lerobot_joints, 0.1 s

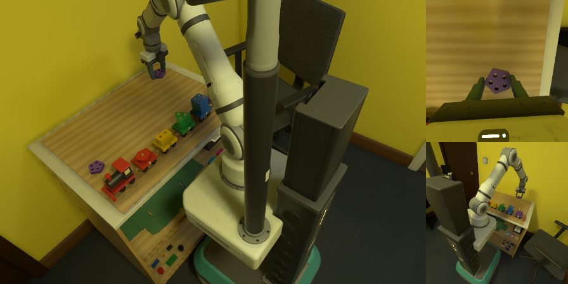R joints 18 36 91 3 48 -21, 639 -175 898, 9 1 -100, 3 -100 0, 55. Torso joints 444. Base. Camera -268 459 1620, 47 -48 -74, -77 -63 -9
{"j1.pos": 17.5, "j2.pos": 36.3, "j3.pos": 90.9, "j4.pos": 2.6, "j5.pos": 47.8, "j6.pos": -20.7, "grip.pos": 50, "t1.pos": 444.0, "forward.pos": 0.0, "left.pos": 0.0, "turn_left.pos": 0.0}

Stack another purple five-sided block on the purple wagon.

{"j1.pos": 21.2, "j2.pos": 30.3, "j3.pos": 100.3, "j4.pos": 2.6, "j5.pos": 44.9, "j6.pos": -19.9, "grip.pos": 41, "t1.pos": 444.0, "forward.pos": 0.0, "left.pos": 0.0, "turn_left.pos": 0.0}
